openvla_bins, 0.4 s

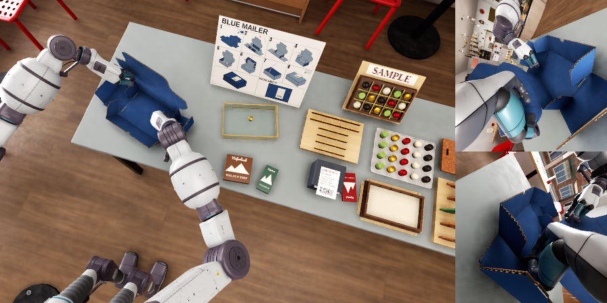R -235 -131 1184, 27 -17 95, -84 -53 15, 0, tips 23 47 133, 28 65 136, 9 56 78. L -412 -317 1139, 31 -20 93, -81 -57 15, 15, tips 24 -33 133, 26 -83 136, 9 -55 93. Base. Camera 1936, 2 -29 -96

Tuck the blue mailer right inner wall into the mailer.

128 128 128 128 128 128 0 128 128 128 128 128 128 128 128 128 123 148 166 127 126 95 33 128 128 128 128 128 128 128 128 128 128 128 128
